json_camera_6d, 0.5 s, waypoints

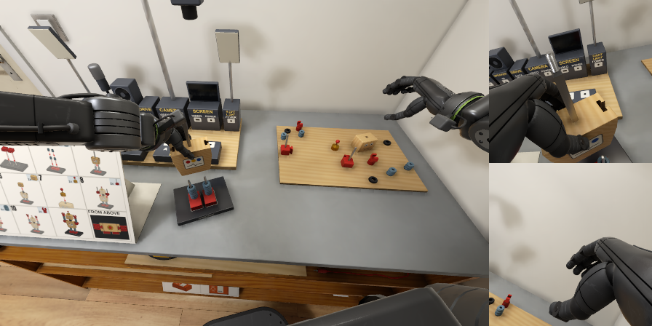R 342 -141 464, -31 6 95, 6 -100 8, 50, tips 12 8 104, 17 70 105, 3 70 105, -11 71 102, -23 73 92. L -133 -38 474, 41 51 76, 30 71 -64, 38, tips 11 -12 104, 16 -62 105, 3 -62 105, -11 -62 102, -24 -61 92. Base. Head -12 48. Camera 1353, 0 -67 -74
{"right": {"position": [0.342, -0.141, 0.464], "rotation": [-0.951, -0.077, -0.301, 0.055, -0.995, 0.079], "gripper": 0.050, "thumb": [0.012, 0.008, 0.104], "index": [0.017, 0.070, 0.105], "middle": [0.003, 0.070, 0.105], "ring": [-0.011, 0.071, 0.102], "little": [-0.023, 0.073, 0.092]}, "left": {"position": [-0.133, -0.038, 0.474], "rotation": [0.863, -0.487, -0.138, 0.299, 0.711, -0.637], "gripper": 0.038, "thumb": [0.011, -0.012, 0.104], "index": [0.016, -0.062, 0.105], "middle": [0.003, -0.062, 0.105], "ring": [-0.011, -0.062, 0.102], "little": [-0.024, -0.061, 0.092]}, "base": [0.000, 0.000, 0.000], "head": [-0.217, 0.837]}

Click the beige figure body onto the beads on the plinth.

{"right": {"position": [0.342, -0.141, 0.464], "rotation": [-0.951, -0.077, -0.301, 0.056, -0.995, 0.080], "gripper": 0.050, "thumb": [0.012, 0.008, 0.105], "index": [0.017, 0.070, 0.105], "middle": [0.003, 0.071, 0.105], "ring": [-0.011, 0.072, 0.102], "little": [-0.023, 0.073, 0.092]}, "left": {"position": [-0.133, -0.030, 0.471], "rotation": [0.857, -0.497, -0.134, 0.309, 0.705, -0.638], "gripper": 0.023, "thumb": [0.013, -0.055, 0.086], "index": [0.017, -0.038, 0.097], "middle": [0.003, -0.049, 0.101], "ring": [-0.010, -0.055, 0.101], "little": [-0.023, -0.059, 0.092]}, "base": [0.000, 0.000, 0.000], "head": [-0.217, 0.837]}
